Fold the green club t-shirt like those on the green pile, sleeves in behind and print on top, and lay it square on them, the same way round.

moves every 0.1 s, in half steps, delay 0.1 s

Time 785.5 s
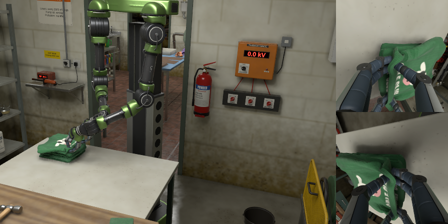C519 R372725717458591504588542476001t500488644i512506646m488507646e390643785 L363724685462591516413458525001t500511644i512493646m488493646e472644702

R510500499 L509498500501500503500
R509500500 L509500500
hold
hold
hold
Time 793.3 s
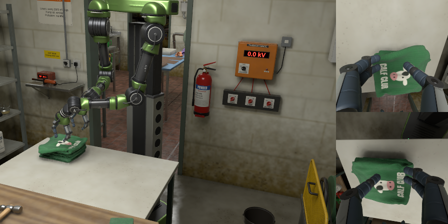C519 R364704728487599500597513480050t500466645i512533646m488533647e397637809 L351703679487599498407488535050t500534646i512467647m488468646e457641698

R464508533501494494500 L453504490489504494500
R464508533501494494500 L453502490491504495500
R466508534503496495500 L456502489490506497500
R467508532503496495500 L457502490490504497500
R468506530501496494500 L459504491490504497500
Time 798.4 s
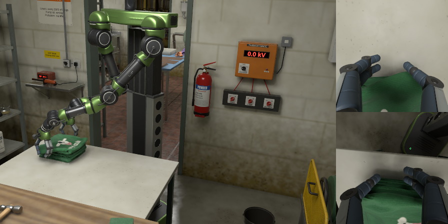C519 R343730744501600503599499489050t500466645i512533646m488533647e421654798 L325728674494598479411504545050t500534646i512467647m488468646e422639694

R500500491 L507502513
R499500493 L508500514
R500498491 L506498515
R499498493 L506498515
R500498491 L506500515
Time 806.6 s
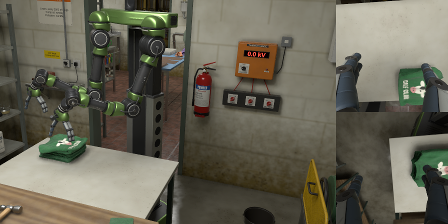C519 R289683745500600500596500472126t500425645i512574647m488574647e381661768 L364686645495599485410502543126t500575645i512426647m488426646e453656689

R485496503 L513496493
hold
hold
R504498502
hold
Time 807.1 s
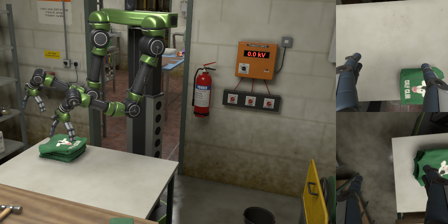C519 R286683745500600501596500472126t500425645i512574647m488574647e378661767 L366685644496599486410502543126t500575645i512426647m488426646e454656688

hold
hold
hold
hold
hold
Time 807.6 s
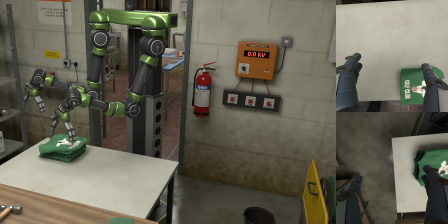C519 R286683745500600501596500472126t500425645i512574647m488574647e378661767 L366685644496599486410502543126t500575645i512426647m488426646e454656688

done
